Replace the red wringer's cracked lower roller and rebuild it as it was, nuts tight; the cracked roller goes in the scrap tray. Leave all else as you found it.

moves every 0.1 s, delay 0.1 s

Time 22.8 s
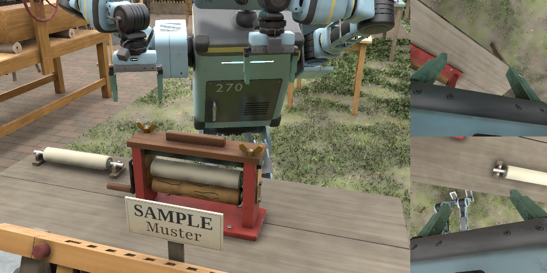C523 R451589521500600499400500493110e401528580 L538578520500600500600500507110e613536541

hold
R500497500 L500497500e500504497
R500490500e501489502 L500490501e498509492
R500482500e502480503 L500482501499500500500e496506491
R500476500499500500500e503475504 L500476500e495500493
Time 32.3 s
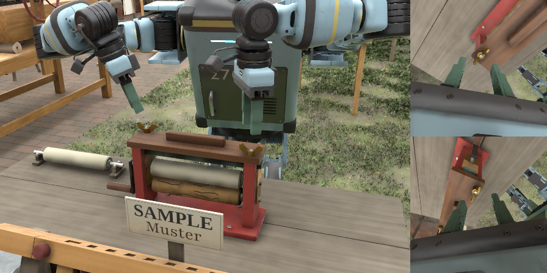C523 R457581482532595501468510594046e392551539 L519581447500600500481500598046e592529473

R506496497501504510500e511482485
R505494497501504510500e510480488
R503495498500504509500e510481490
R502495498500504508500e508482492
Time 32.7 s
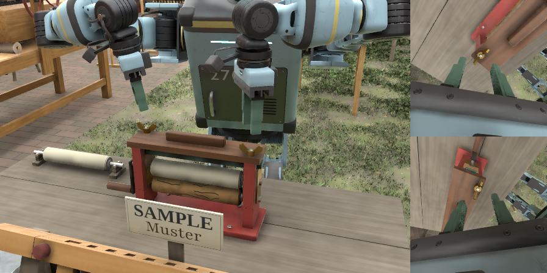C523 R460579481516599502473503596046e396542532 L519581447500600500481500598046e592530473

R501496499500504508500e508485494
R500497499500503507500e507487495
R500497499499502505500
R500497499499502504500
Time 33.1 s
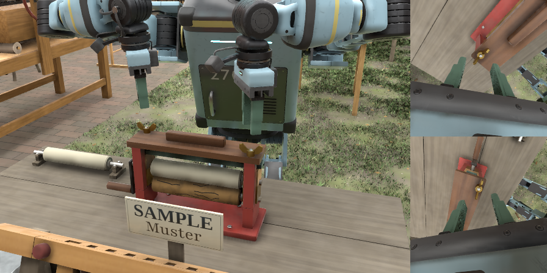C523 R461578480505600501479500598046e400535529 L519581447500600500481500598046e592530473

R500498499500502503500e504494497
R499499499500501502500e503493499
hold
hold
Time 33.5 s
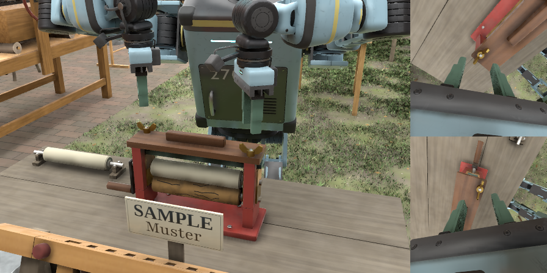C523 R460576480500600500481500598046e401532529 L519581447500600500481500598046e592529473

R500500500
hold
R501504500500500500484 L500502501500500500484
R502522502499500500500 L500515503
R502541504499500499500 L501530505
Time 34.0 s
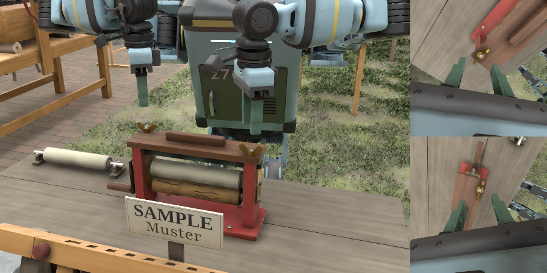C523 R461577480500600500481500598042e401532529 L519581447500600500481500598042e592529473

R501542504 L501534504
R501531501499496500500 L500528501500496500500
R501516500499477500500 L500515500500477500500
R500505500500456500500e499504500 L500505500500456500500
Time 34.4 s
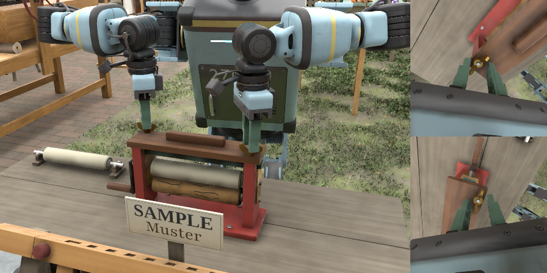C523 R461593481500600499479501598030e399540528 L519594448500600500478500598030e593535471

R499499500500446501500 L500500500500447500500
R500499501500445501500 L500499500500445500500e500491502
R500500501500444500500 L500499500500444500500
R500500501500448500532e499501501 L500499500499448500532
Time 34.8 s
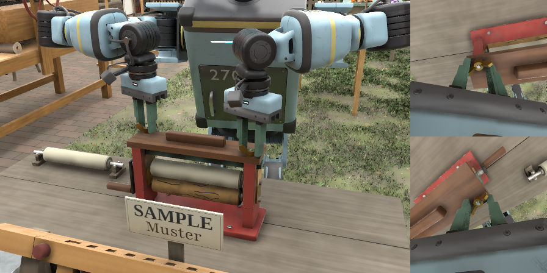C523 R461594481500600499419501559030e399542528 L519595448500600501419500559030e593534472

R500500501500468501500 L500500500499467500500
R500499500500489501500 L500500500500488500500
R500500499
hold
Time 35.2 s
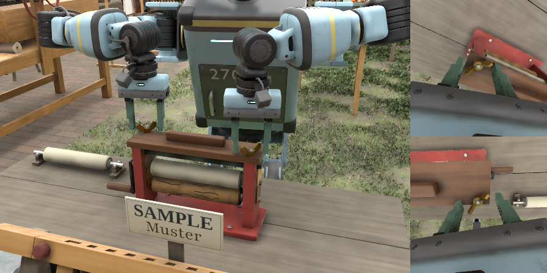C523 R461594481500600499401500513062e399542528 L519595448500600500401500512059e593532472

hold
R499500501 L501500500
R494498503 L506498498
R488497508 L512497493
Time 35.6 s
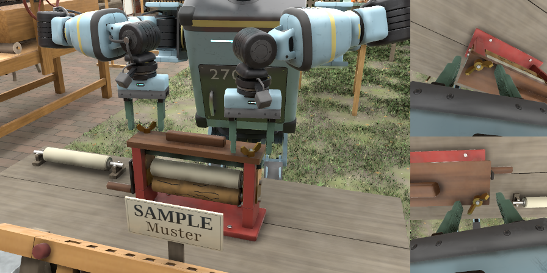C523 R461594481500600499401500513062e399542528 L519595448500600500401500512062e593532472

R484497518 L517497483
R479498524 L521498477
R472499510 L529499490
R469500491 L531500510
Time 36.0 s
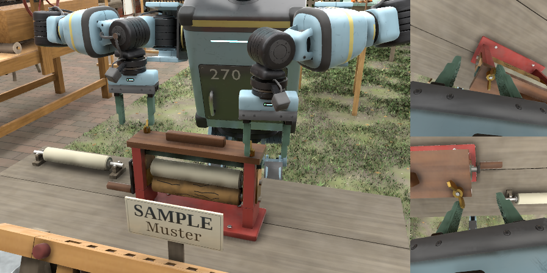C523 R453593488500600498401500513063e394543536 L527594441499600500401499512063e597532472

R482500473501500500500 L519501526
R501500465 L500501534
R520500474e518494472 L479500525
R533500492 L466499508
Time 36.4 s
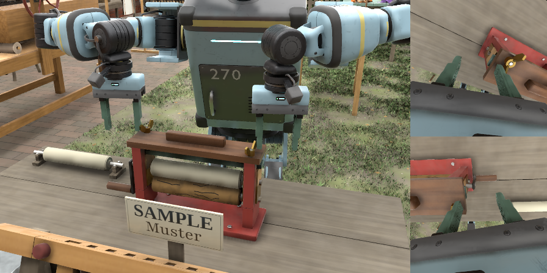C523 R448593477500600499401500513062e394544535 L532594452500600499401500512062e607531474

R530500514499500500500 L469499486
R518501530 L483500471
R496500533 L505499468
R476499525 L525499476
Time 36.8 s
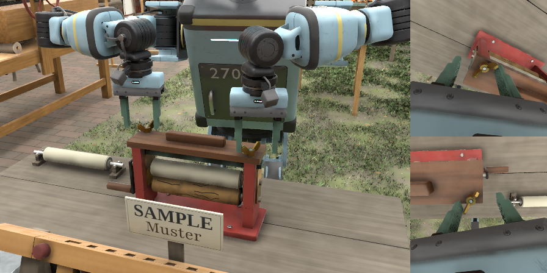C523 R458593484500600499401500513062e397542531 L522594445500600500401500512062e595532472

R467499504 L534500497
R470500484 L531500518e535494508
R488500470e507497488 L512500531e521493506
R509500466 L491501533e500493502
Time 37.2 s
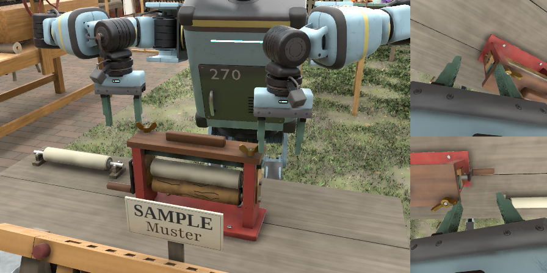C523 R446593484501600499401501513063e392545540 L534594446499600500401499512062e606532474

R526498478 L473499519
R534501500 L466501500
R526500520 L473500480
R510500534 L490499467
